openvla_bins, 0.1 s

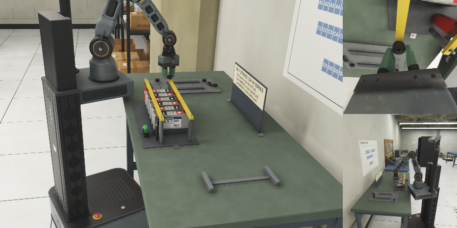R -16 -201 1835, -3 91 41, -88 17 -45, 28. Base. Camera 739, 4 -90 -42

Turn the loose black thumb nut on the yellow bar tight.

130 131 122 128 128 128 77 128 128 128
